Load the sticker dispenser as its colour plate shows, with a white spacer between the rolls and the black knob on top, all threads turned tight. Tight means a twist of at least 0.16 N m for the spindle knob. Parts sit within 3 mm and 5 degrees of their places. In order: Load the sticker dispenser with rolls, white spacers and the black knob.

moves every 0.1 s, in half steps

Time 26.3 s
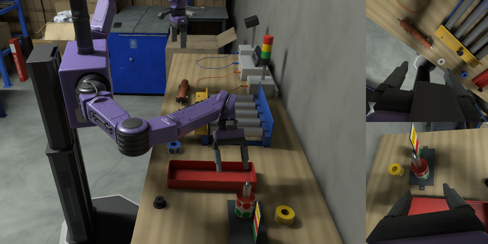C532 R538672454511581442401501483079e466628436 L492622618501600499543499410094e415569652

R422490670509500503500 L435530640502476502500e445608640
R420492671509500503500e548438549 L451536609502482502500e460600608
R420492671509502505500 L468530568502488502500e477572569
R419492667509502505500
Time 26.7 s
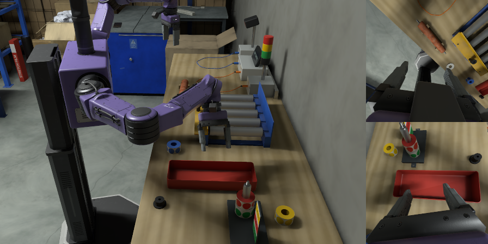C532 R527671481511583446402501482079e472621442 L483627637500600499552499415094e407584671

R417490667509502505500 L494508515
R417492667511502502500e558442594
R418494669511502502500e557450604
R418496671511502502500e555458615
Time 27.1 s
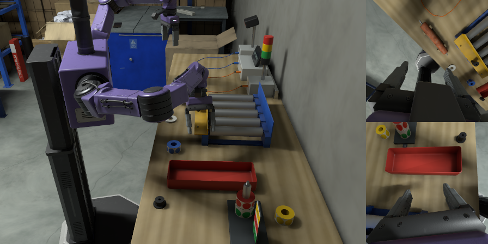C532 R515669505509586450401501483079e481612455 L483628639500600500553500415094e407586673

R418498673511500504500e550462626
R418502673511500504500e544468635
R420506673511500502500e537476640
R420512671511500502500e529488645
